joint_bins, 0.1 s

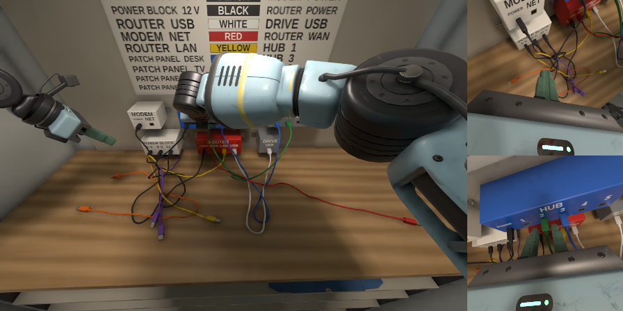R joints 134 -8 -112 61 75 -63 78, 677 83 200, 70 0 -71, -1 -100 -1, 26. L joints 135 68 -100 98 106 -64 -13, 570 344 209, 42 -37 -83, -66 -75 0, 0. Torso joints 427. Base. Head 0 40. Camera 189 0 475, 76 0 -65, 0 -100 0

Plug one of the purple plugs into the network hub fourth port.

136 138 129 147 127 125 135 60 124 122 131 121 136 117 103 0 128 128 128 128 128 128
